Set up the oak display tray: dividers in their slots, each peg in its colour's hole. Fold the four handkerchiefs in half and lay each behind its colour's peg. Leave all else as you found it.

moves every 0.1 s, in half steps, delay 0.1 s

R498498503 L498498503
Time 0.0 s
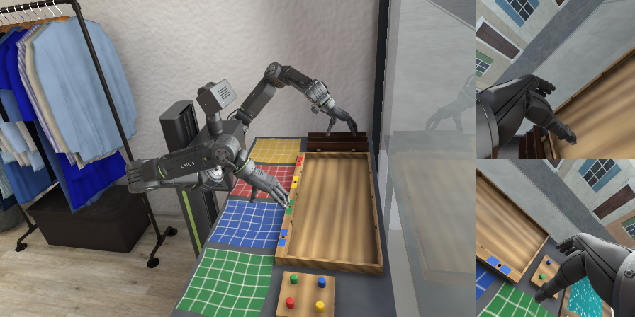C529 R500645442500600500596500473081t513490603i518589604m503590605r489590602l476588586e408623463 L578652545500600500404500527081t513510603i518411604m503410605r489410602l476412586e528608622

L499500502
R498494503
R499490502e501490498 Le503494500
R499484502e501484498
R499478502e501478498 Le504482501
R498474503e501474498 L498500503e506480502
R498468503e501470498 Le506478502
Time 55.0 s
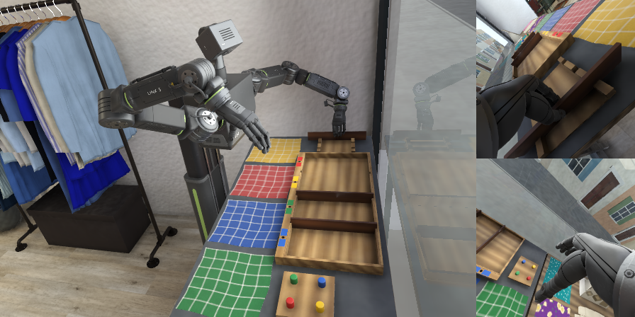C529 R492590430500600500590500457081t513490603i518589604m503590605r489590602l476588586e404568465 L596699633500600500538500592007t513474605i518454606m503454605r490454602l477456592e544620665

Lt501484496i499509498m500502499r500506500l500503500
Lt503471488i498517494m501504497
Lt505463480i498522489m501508494
Lt505466481i497523488r501507497
L499500502t504466481i496524488m500510495r501508496l501501499
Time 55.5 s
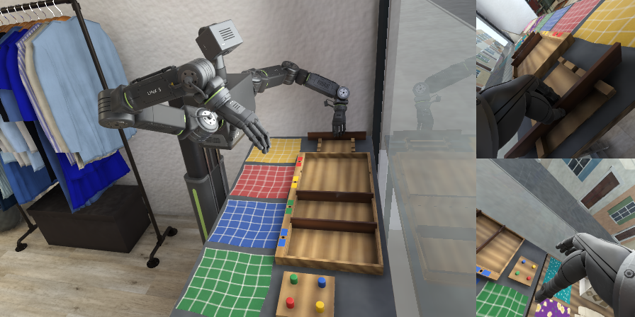C529 R492590430500600500590500457081t513490603i518589604m503590605r489590602l476588586e404568465 L596699633500600500538500592002t513470604i519455606m504456604r489458603l476459592e545620665

Ll501503499
Li497524487m502509495
hold
hold
L499482502
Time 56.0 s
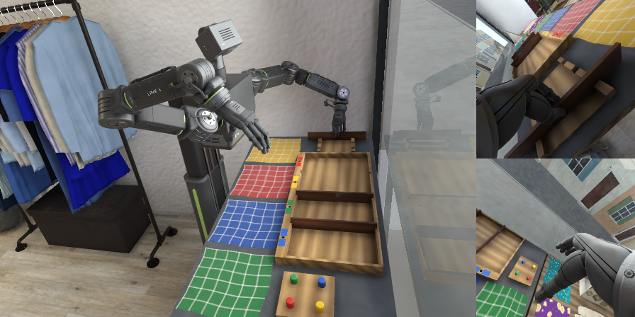C529 R492590429500600500590500457081t513490603i518589604m503590605r489590602l476588586e404568465 L596699633500600500539500592002t513471604i518456606m505457604r488459602l477461592e545620665

L499464502
L499448502t504464480m498507496r502507497l499500500
L499442502
L497444498t503465480l500500499
L496448492
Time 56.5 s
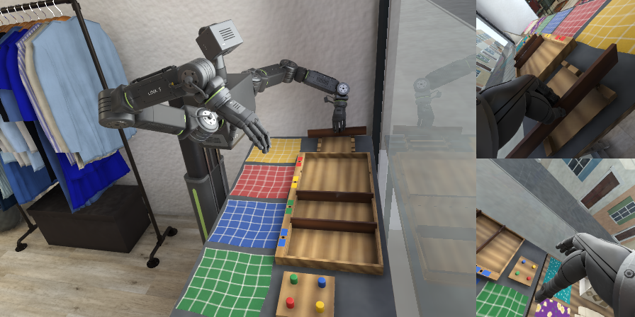C529 R492590430500600500590500457081t513490603i518589604m503590605r489590602l476588586e404568465 L596691633500600500538500592002t514471604i518456606m502457604r489460602l477461592e542617668

L491456471i497524487m502506497r502507497
L485462449
L477470429
L474480417
L472488413
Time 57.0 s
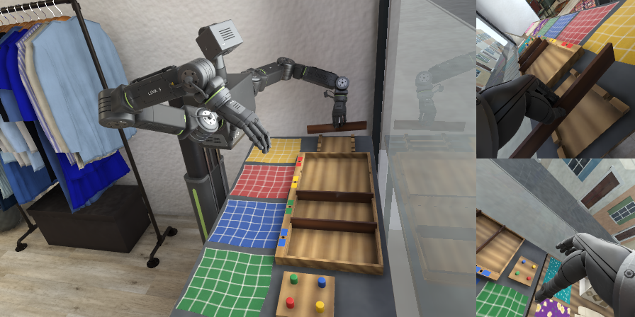C529 R492590430500600500590500457081t513490603i518589604m503590605r489590602l476588586e404568465 L594683625500600500538500592002t514471604i518455606m504457604r488461602l477461591e541615669

L473494411t502465480i497525486r503507496
L473496411
L472498408
L472498408e524504480
L472498406t501465480m499505497r501507496
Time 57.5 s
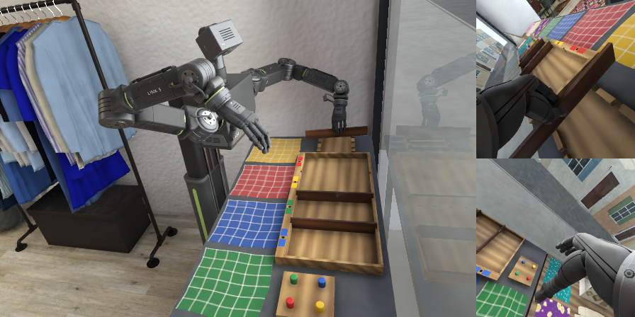C529 R492590430500600500590500457081t513490603i518589604m503590605r489590602l476588586e404568465 L589683607500600500538500592002t514471604i518455606m504457604r490461602l477461591e544616667

L472498406
L472498406
L471500407m501504498r503508496
L471500407
L471500407
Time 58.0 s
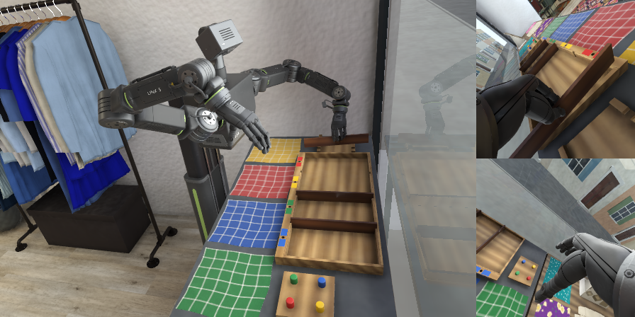C529 R492590430500600500590500457081t513490603i518589604m503590605r489590602l476588586e404568465 L584683588500600500538500592002t514471604i518455606m503457604r488462602l477461591e550618661

L471498410
L474498412i497526486m500504499r504508495
L474500417e534506456
L476500421
L478500425t500466481i497527485r501507496
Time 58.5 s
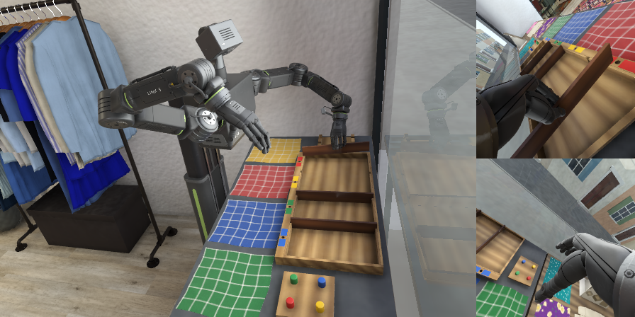C529 R492590429500600500590500457081t513490603i518589604m503590605r489590602l476588586e404568465 L579683570500600500538500592002t514471604i518455606m503457605r490461602l477461591e556621652

L477504429
L478512435
L479518440r504509495
L483522446
L483522451
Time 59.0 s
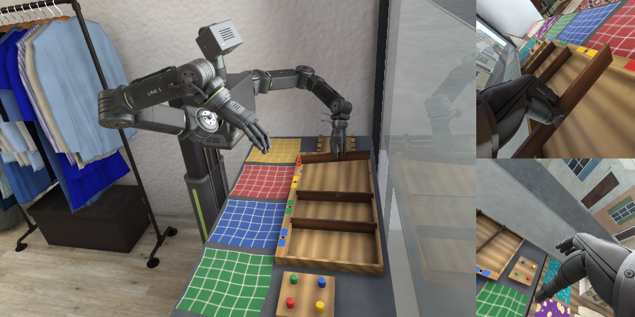C529 R492590429500600500590500457081t513490603i518589604m503590605r489590602l476588586e404568465 L575685556500600500538500592002t514471604i518455606m503457605r488462602l477461591e562624643

L486520458
L491514471
hold
hold
hold
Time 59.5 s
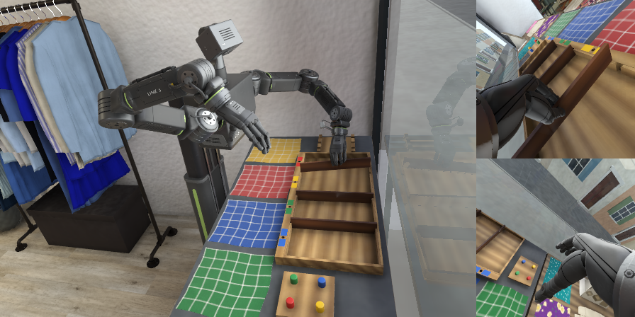C529 R492590429500600500590500457081t513490603i518589604m503590605r489590602l476588586e404568465 L573689550500600500538500592002t514471604i518455606m503457605r488462602l477461591e563626638

Lt499466481m500503499r504509494
hold
hold
hold
L498498503
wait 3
L499500502500502500500t498466481i497528484r504509494
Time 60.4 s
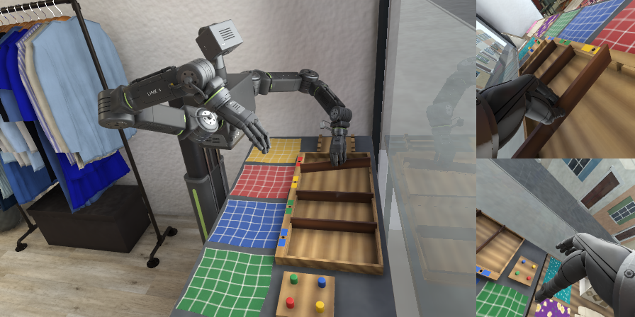C529 R492590429500600500590500457081t513490603i518589604m503590605r489590602l476588586e404568465 L573689550500600500538500592002t514471604i518455606m503457605r488463602l477461591e563626639

L499502502499504502500
L499502502499508502500
L497502500499510504500
L498504499499512504500t498466481r503509495
L498504499499512504500
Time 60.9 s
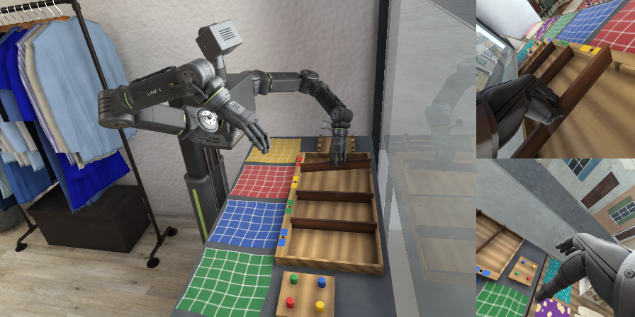C529 R492590429500600500590500457081t513490603i518589604m503590605r489590602l476588586e404568465 L573689550499600500542501591002t513471604i518455606m503457605r489462602l477461591e564627637

L498504499499512502500
L497504500499512502500t498466481r504511493
L497502500499512502500
L497502500499510502500
Lr502508495
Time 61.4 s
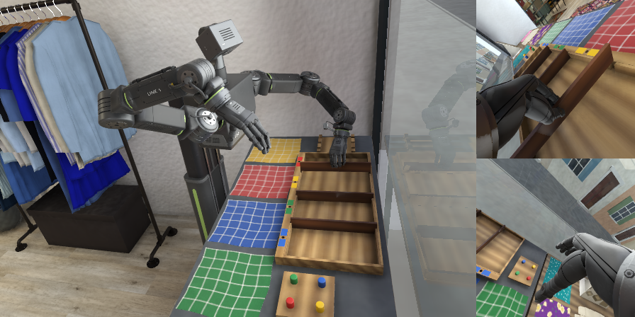C529 R492590429500600500590500457081t513490603i518589604m503590605r489590602l476588586e404568465 L573690549497600499550502587002t513471604i518455606m503457605r490462602l477461591e564628636

Lr501507496
Lt497466481r500505497
Lr499504497
Lr501508495
hold
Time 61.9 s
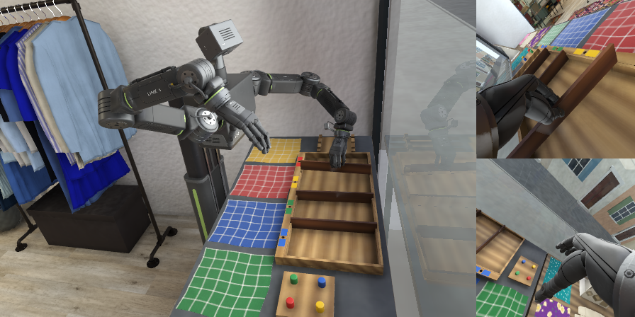C529 R492590429500600500590500457081t513490603i518589604m503590605r489590602l476588586e404568465 L573690549496600499551503586002t511470604i518455606m503456605r489459602l477460591e564628635

Lt499467482r503510494l501500500
Lr504512493
Lr502508495
Lt500466482r499504497
Lr500506496
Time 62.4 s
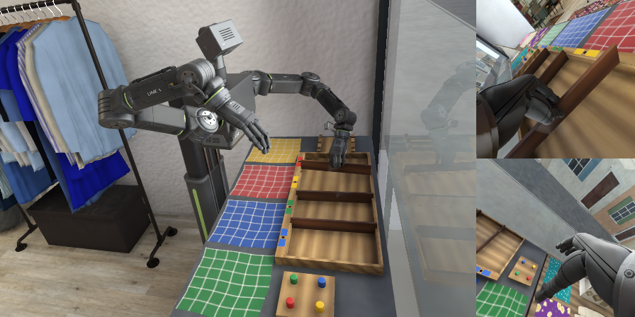C529 R492590429500600500590500457081t513490603i518589604m503590605r489590602l476588586e404568465 L573690549496600499551503586002t511471604i518456606m503457605r491459602l477460591e564628635

Lr500505497
Lr501507496
hold
hold
Lt501466482r501506497l500501500
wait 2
Lr500505497l501502499
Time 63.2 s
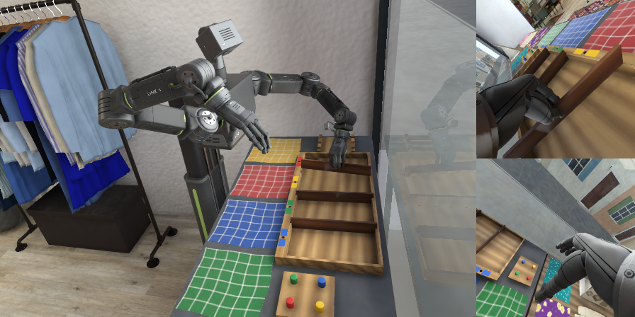C529 R492590429500600500590500457081t513490603i518589604m503590605r489590602l476588586e404568465 L573690549496600499551503586002t511471604i518456606m503457605r491458602l477460592e564628635

hold
hold
hold
hold
hold
Lt502466482
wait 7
L499500502500498500500
L499500502500496500500t503466482i497528484r500504498
hold
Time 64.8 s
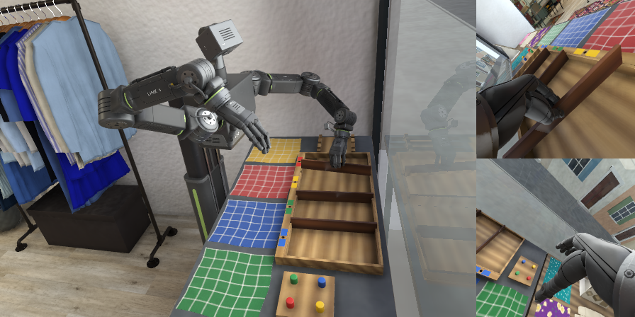C529 R492590429500600500590500457081t513490603i518589604m503590605r489590602l476588586e404568465 L573691549496600499551503586002t511471604i518456606m503457605r490458601l477460591e564628635

L499498502501494498500
hold
L499498502501494498500
L499498502500494500500
L499498502500494500500
